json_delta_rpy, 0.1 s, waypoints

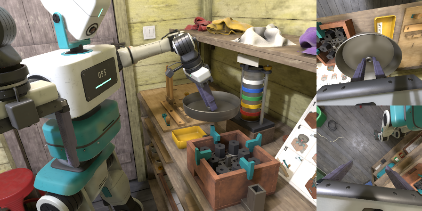R 241 -400 1138, 0 0 -100, 34 94 0, 128. L 484 176 1048, 34 22 -92, -55 84 0, 28. Base. Camera 557 -632 1403, -30 87 -40, 95 30 -7

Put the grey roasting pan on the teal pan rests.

{"right": {"position": {"x": -0.2, "y": 0.5, "z": -0.3}, "rotation": {"roll": 0.1, "pitch": -0.1, "yaw": 0.0}}, "left": {"position": {"x": 31.1, "y": -73.1, "z": 7.0}, "rotation": {"roll": 0.3, "pitch": 0.3, "yaw": -0.5}, "grip": 0.13}}
